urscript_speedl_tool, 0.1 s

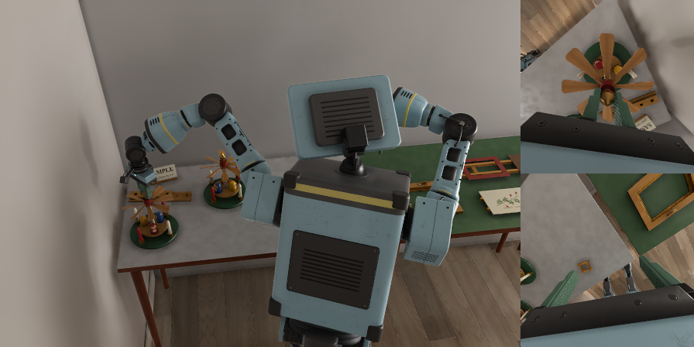R 349 1147 1465, 0 100 0, 95 0 -31, 110. L -458 1258 1363, 0 100 0, -76 0 64, 24. Base. Camera 1462, -2 65 76, 100 3 0

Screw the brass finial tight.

speedl(in_tool([0.000, 0.000, 0.000, 0.00, 0.00, 0.00]), a=5) # right
rq_move(0) # right
speedl(in_tool([0.000, 0.000, 0.000, 0.00, 0.00, 1.40]), a=5) # left
rq_move(208) # left
set_base([0.000, 0.000, 0.00])
